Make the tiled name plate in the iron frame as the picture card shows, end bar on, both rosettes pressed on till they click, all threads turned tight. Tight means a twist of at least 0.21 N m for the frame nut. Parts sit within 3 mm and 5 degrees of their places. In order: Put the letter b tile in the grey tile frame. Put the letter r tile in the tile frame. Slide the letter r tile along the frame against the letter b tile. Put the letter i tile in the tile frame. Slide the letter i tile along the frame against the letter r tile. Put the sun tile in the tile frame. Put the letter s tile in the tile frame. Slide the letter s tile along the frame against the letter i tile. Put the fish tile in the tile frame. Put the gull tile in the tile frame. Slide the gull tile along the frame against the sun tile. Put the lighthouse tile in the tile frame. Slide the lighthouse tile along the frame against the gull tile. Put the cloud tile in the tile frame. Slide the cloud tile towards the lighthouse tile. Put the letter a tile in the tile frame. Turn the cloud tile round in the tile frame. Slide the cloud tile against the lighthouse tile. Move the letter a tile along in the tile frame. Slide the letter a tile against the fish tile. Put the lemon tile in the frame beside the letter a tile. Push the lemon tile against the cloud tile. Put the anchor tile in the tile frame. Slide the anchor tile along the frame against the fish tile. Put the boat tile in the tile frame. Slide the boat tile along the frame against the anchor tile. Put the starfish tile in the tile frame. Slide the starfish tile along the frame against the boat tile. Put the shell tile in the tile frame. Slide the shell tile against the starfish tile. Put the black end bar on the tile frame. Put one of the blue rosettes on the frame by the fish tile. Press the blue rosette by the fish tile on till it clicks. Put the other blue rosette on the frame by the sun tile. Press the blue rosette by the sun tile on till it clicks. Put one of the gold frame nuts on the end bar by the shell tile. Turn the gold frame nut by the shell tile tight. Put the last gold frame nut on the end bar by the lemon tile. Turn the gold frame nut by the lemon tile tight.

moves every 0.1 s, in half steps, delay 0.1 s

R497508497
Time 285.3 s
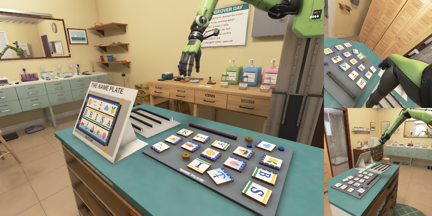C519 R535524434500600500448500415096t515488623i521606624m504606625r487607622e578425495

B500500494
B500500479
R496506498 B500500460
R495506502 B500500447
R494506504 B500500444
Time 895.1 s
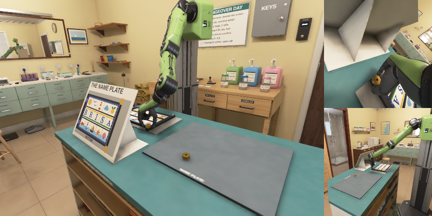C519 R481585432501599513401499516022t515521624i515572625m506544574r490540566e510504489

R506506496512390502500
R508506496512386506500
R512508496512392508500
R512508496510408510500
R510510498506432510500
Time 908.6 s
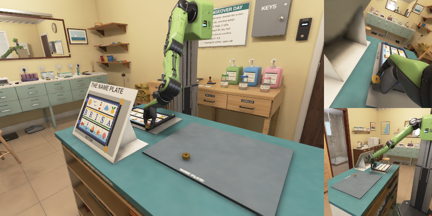C519 R482585433483597483436502577011t515529624i516565625m507545563r490542556e517501484

Rt501505499i500496499
Rt500499500i500501500r500499500
Rt500498500i500502500r500499500
R498504496t500498500i500503500
Rt501497500i501504500
Rt501495500i500504500m500499504r500499503
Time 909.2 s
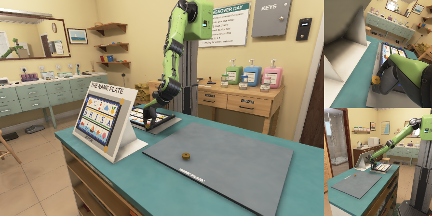C519 R482585433483597483436502577016t514525625i515568625m507545563r490542556e517501484

Rt501495499i500504500m500499507r500499505
Rt500497500m500499507r500498508
Rm499500506r500499506
Rt500501500m499500504r500500505
R500506494510486494500m500500503
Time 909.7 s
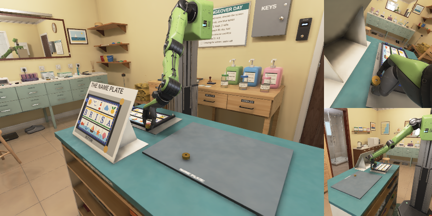C519 R482585433483597483436502577022t515520624i515572625m506543572r490540564e517501484

R498506492522466485500
R494504488533440477500
R494504486541418475500
R496504488540408481500
R498506492530406491500
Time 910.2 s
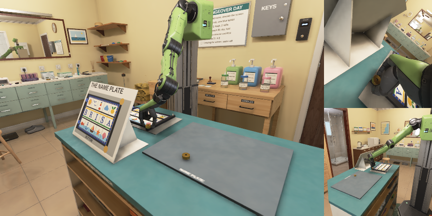C519 R482585432501600505408499539021t515521624i515572625m507543574r490541566e515500483

R502506494520404496500
R504506494516396500500
R506506496512390502500
R508506496512388506500
R512508496512394510500
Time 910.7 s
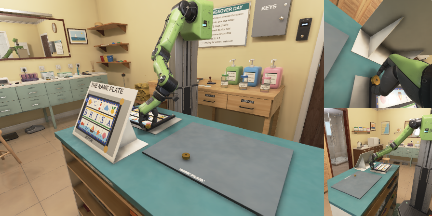C519 R481585433491598519409500459021t515521624i515572625m507543574r490541566e499510502

R512508496510410510500
R510510498506434510500
R508508498502466506500
hold
hold
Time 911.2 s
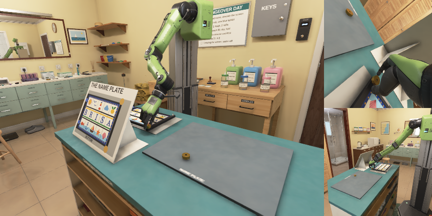C519 R482585432472595514456500410021t515521624i515572625m507543574r490541566e488509513

hold
R504508500t500506500i499495500
Rt500511500i500489500
Rt500511500i500489500
Rt500501500i500499500
Rt501504498i501497498m500500499r500500499
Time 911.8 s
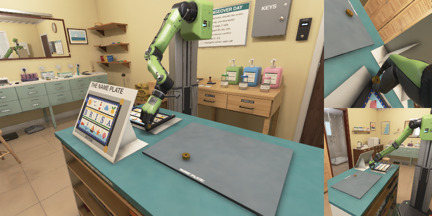C519 R482585432472595514455500411011t515528625i515565626m507543574r490541566e488509513

Rt501509497i502492497m500500497r500500497
R502506500498510498500t501511497i501490497
R502506498496534494500t501512497i501490497m500500497r500500497
R498506498492564490500m500500497r500500497
R496506498490590490500m500500497
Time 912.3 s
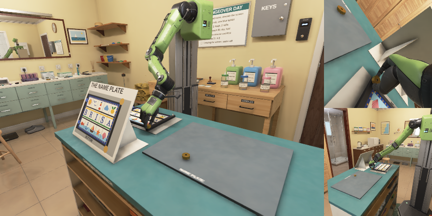C519 R482585432477596516442500419010t515529624i515565624m507543570r490541562e489510512

R496506498488606492500m500500497r500500497
R496504498488612494500m500500497
R496504498488610498500m500500497r500501497
R498504500486602500500
R498504502480596502500t503512497m500501498r500501498
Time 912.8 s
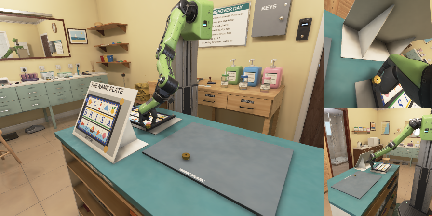C519 R481585432500599516400500499010t513529624i515564624m507543565r490541558e506508495

R502504504470594511500
R504504506460594521500t504511497i501490498m500501498r499501499
R504506506461580525500
R504506506465560523500
R502506502478536517500
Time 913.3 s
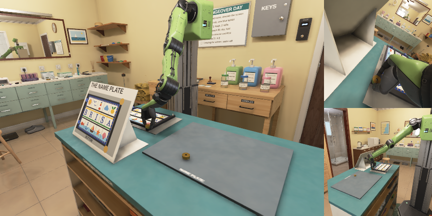C519 R482585433489599488428501570011t515529624i515565625m507545563r489543556e516500482

R500506500
R500506498
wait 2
Rt501507499i501495499
Rt500501500i500499500
Rt500499500i500501500
Rt500498500i500503500
Rt500497500i500504500
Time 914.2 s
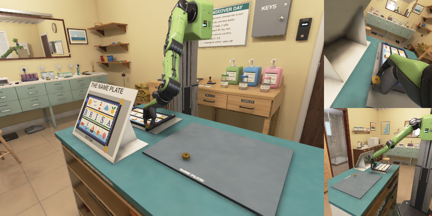C519 R482585433483597483436502577013t516526624i515565625m507545563r489543556e517501484

Rt500497500i500504500
hold
Ri500502500
hold
hold
R498504494506492496500
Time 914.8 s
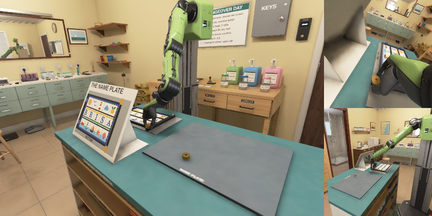C519 R482585433483597483436502577019t516523624i515570625m507545563r489543556e517501484

R498504492518472488500
R496504490530448479500m500500502r500499501
R494504488539424475500t500499500i500501500m500499506r500499505
R494504486540410479500i500502500r501498506
R498504490532408487500m499500506r501498506
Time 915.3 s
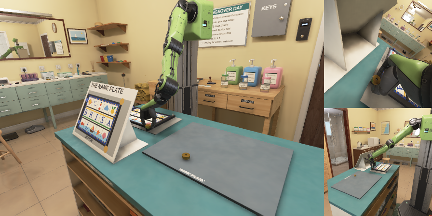C519 R482585433498600499414499551019t516523624i515570625m507544565r489542558e515500483

R502506494524408495500m499500506r500499505
R504506496516402500500
R504506496512394502500m500500502r500500502
R508506496512388504500m500500501
R510508494512388508500m500500501
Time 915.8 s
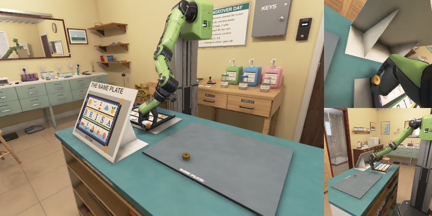C519 R481585433493598519405500467021t515522624i515572625m506543573r490540565e501510501

R512508496510404510500
R510508498508422510500
R510510498504454508500
R506508498502482502500
hold
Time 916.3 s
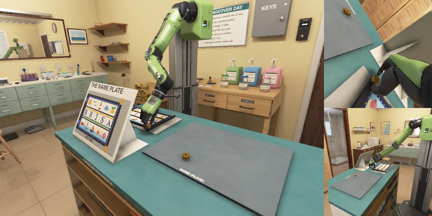C519 R481585432472595515454500411021t515522624i515572625m506543574r490540566e488509513

R504508498500500500500
R504508500
Rt500503500i500498500
Rt500511500i500490500
Rt499511500
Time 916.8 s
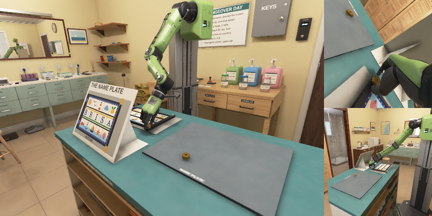C519 R482585432472595514456500410020t516522624i515572625m506543574r490540566e488509513

Rt499509500i500490500
Rt500502499i500499499
Rt501507497i501494497m500500497r500501498
R502508498500504500500t501511496i502490496r500500497
R500506498496524496500m500500497r500500497
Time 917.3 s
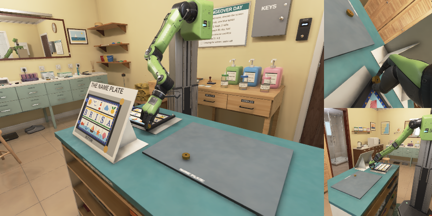C519 R482585432472595514456500410013t515527625i515567626m506543574r490540566e488510513

R500504498494552492500t501513497i502489498m500500497r500500497
R498504496490582490500m500500497r500500497
R498504496488602490500i501490498m500500497
R498504498488610492500m500500497r500501497
R498504498488612496500
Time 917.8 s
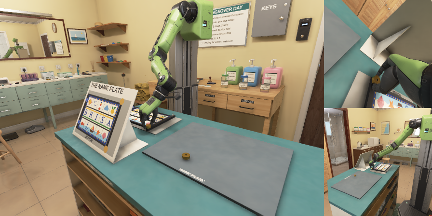C519 R481585432488597519416500445011t514528624i516565625m506543568r490540560e496510505

R498504500486606500500t504513497m500500497r500501497
R498504500484596502500
R500504502476592507500
R504506504466594515500t505513497m500501498r500501499
R506506506461588523500
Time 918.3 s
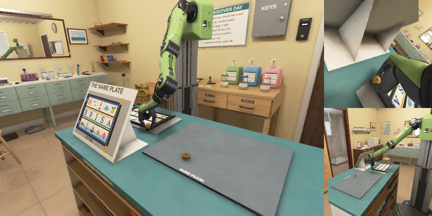C519 R481585432502600507405499533010t513529624i516565625m506543564r490542557e513502485

R506506506463572525500
R504506504472548521500
R502506500484524510500
hold
hold
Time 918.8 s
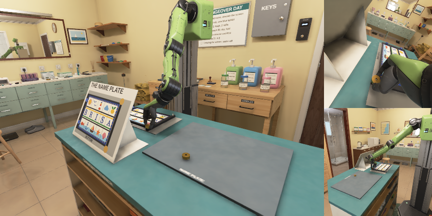C519 R482585433483597483436502577011t516529624i516565625m506544563r490543556e517501484

Rt502510497i501492498
Rt501504499i500497499
Rt500499500i500501500
Rt500498500i500502500
R498504496500500500500t500497500i500504500
Rt500497500i500504500
R500504496t500495500i500504500m500499505r500499504
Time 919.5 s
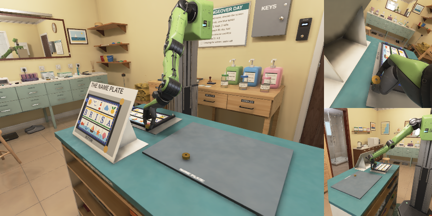C519 R482585433483597483436502577016t516525624i516568625m506544563r490543556e517501483

Rm500498507r500499505
Ri499502500m500499508r500499505
Rt499499500m500500506r500499505
R500506496502498500500m500501504r500499505
R498506494512482492500
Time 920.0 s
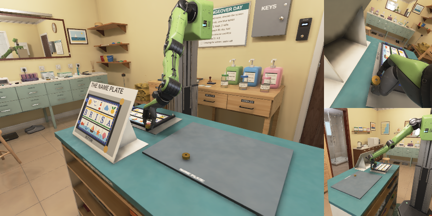C519 R482585433483597483436502577021t515521624i515572625m506543572r490541563e517501483

R496506490524460483500
R494504488535434477500m500500501
R494504486541416475500
R496504488538408483500
R500504492528406491500
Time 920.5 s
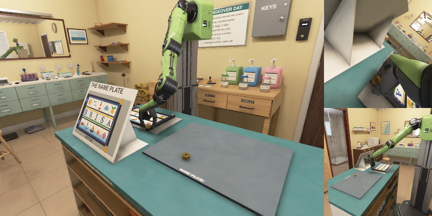C519 R481585432502600506407500536022t515521624i515572625m506543574r490540566e515501484

R502506496520402498500
R504506496514394500500
R506506496512388504500
R510506496512386506500
R512508496512396510500
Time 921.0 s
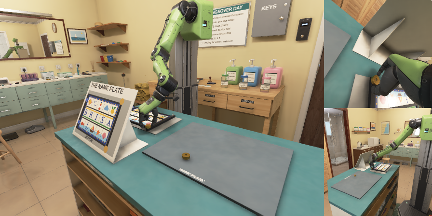C519 R481585433488597519415500447022t515521624i515572625m506543574r490540566e498510503

R512510496508414510500
R510510496504442508500
R508508498502472504500
hold
hold
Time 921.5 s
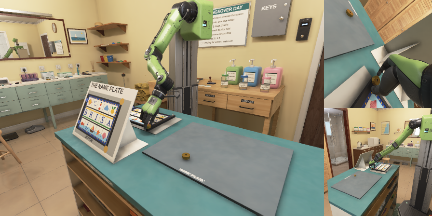C519 R482585432472595514456500410022t515521624i515572625m506543574r490540566e488509513

hold
Rt500509500i500493500
Rt500513500i500489500
Rt500512500i501489500
Rt501502499i501499499
Rt501506498i501495498m500500498r500500499
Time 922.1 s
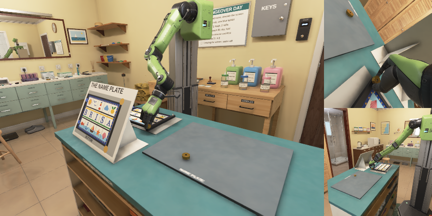C519 R482585432472595514456500410012t514528625i515566626m506543574r490540566e488509513

Rt502511496i502490496m500500497r500500497
R502506498498514498500i501489497m500500497
R500506498496540494500t501513496i501489497m500500497r500500497
R498504498492572490500t501513497m500500497r500500497
R496504498490596490500m500500497
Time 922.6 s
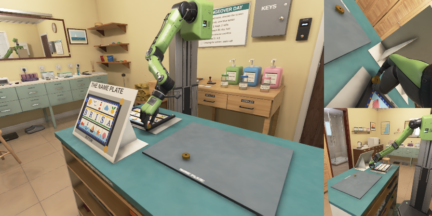C519 R482585432478596517440500420011t515528624i515565625m507543570r490540562e490510512

R496506498488608492500m500500497r500500497
R496506498488612496500
R496504500486608498500m500500497r500501497
R498504500484600502500
R498504502480596504500
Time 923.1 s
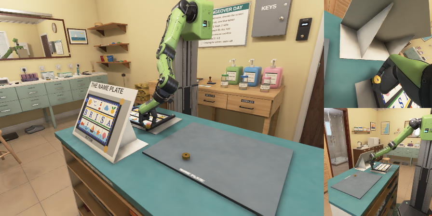C519 R481585432500599515400500503011t514528624i515565625m507543566r490541558e506507494

R502506506468594513500t503512497m500501498r500501498
R504506508460592521500
R506506508461576525500
R504506506469556523500
R502506502482530514500t501508498i501493499m500501499r500501500
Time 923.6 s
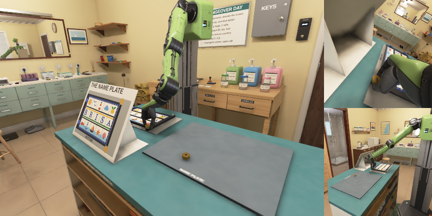C519 R482585433488598487429501571011t516529624i515566625m507544563r490542556e517500482

Rt500510497i501492498
Rt501512497i501491498
R500506498500500500500t501513496i501489497
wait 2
Rt501510498i501493499
Rt500503500i500498500
Rt500499500i500501500
Rt500498500i500503500
R500506496t500497500i500504500
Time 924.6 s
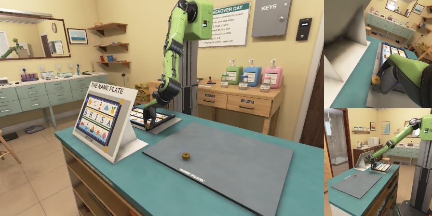C519 R482585433483597483436502577015t515526625i515566625m507545562r490543556e517502484

Rt500496500i500505500
Ri500505500
Ri500504500
hold
Ri499502500
R500504494502496498500
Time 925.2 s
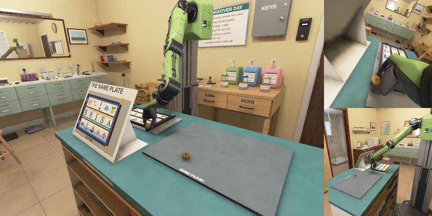C519 R482585433483597483436502576021t515522625i515571625m507545562r490543556e517502484

R498504492514478490500
R496504490526458481500t500499500m500500501
R494504488535434477500i500499501m500499504r500498504
R494506488539416477500i501500501m500498507r500499505
R496506490536408485500m500498507r500499505
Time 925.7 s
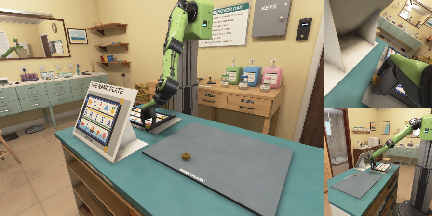C519 R482585433497600496417499556022t515521625i514572625m507545564r490543556e516500483

R500504492528408493500m500499507r500499506
R502504494518414498500
R504506494510426500500m500501503r500499504
R506506496506450500500
R506506496502478500500
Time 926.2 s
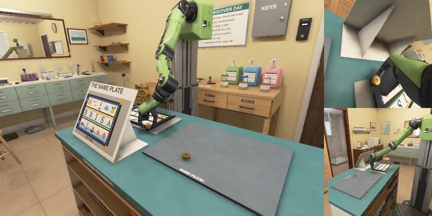C519 R481585433497598518401500483022t515521625i515572626m507543573r490541565e504509497

hold
hold
hold
R502506496m500500501
hold
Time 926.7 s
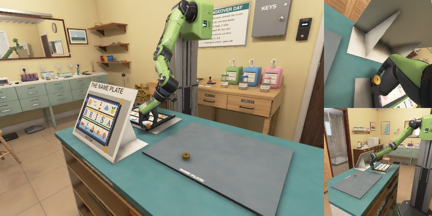C519 R482585432495598518404500473022t515521625i515572626m507544574r490540566e502509499

hold
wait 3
R502502494
hold
R500504494
hold
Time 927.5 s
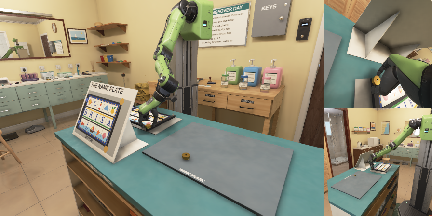C519 R481585432495598518404500473022t515521625i515572626m507544574r490540566e502509499

hold
Rt500504500i500496500
R502504498498498500500t500513500i500488500
Ri500488500
Rt500505499i500495499m499500499
